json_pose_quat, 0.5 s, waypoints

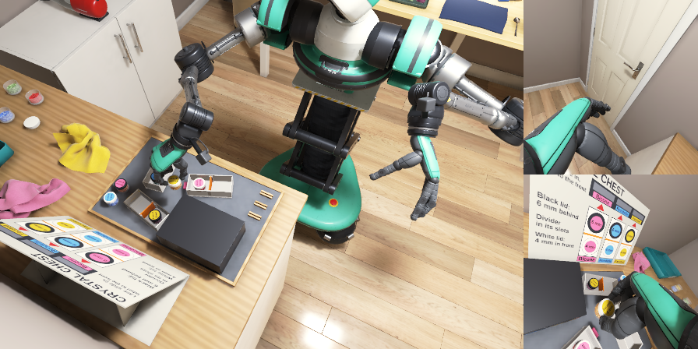R 618 -254 136, 0 1 -100, 76 -65 0, 19, tips 15 23 124, 15 69 126, 6 44 63, -10 42 57, -22 41 52. L 499 280 294, 66 -37 -65, -36 -92 17, 96, tips 15 12 123, 21 -106 124, 4 -106 125, -13 -107 122, -28 -104 102. Base. Camera 960 190 976, -47 -24 -85, -45 89 0
{"right": {"position": [0.618, -0.254, 0.136], "rotation": [0.002, -0.908, -0.420, -0.001], "gripper": 0.019, "thumb": [0.015, 0.023, 0.124], "index": [0.015, 0.069, 0.126], "middle": [0.006, 0.044, 0.063], "ring": [-0.010, 0.042, 0.057], "little": [-0.022, 0.041, 0.052]}, "left": {"position": [0.499, 0.280, 0.294], "rotation": [0.151, 0.899, -0.133, 0.390], "gripper": 0.096, "thumb": [0.015, 0.012, 0.123], "index": [0.021, -0.106, 0.124], "middle": [0.004, -0.106, 0.125], "ring": [-0.013, -0.107, 0.122], "little": [-0.028, -0.104, 0.102]}, "base": [0.000, 0.000, 0.000]}

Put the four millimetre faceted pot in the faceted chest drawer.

{"right": {"position": [0.677, -0.331, 0.141], "rotation": [-0.003, -0.968, -0.250, -0.004], "gripper": 0.003, "thumb": [0.016, 0.032, 0.123], "index": [0.016, 0.061, 0.124], "little": [-0.021, 0.041, 0.052]}}
